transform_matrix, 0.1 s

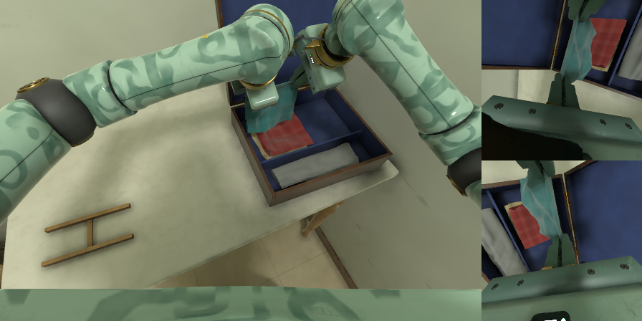R 564 -127 215, 44 23 -87, 81 31 49, 3. L 528 -30 216, 53 -3 -84, -81 -31 -50, 3. Base. Head 0 58. Camera 132 0 567, 53 0 -85, 0 -100 0
right matrix: -0.384 0.814 0.436 0.564 0.922 0.312 0.230 -0.127 0.051 0.490 -0.870 0.215; gripper: 0.003
left matrix: 0.243 -0.809 0.535 0.528 -0.951 -0.308 -0.033 -0.030 0.191 -0.500 -0.844 0.216; gripper: 0.003
base: 0.000 0.000 0.000
head: 0.001 1.013

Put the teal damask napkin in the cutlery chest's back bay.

right matrix: -0.379 0.813 0.442 0.591 0.924 0.307 0.229 -0.141 0.050 0.496 -0.867 0.212; gripper: 0.004
left matrix: 0.236 -0.807 0.541 0.556 -0.952 -0.304 -0.038 -0.044 0.195 -0.506 -0.840 0.213; gripper: 0.004
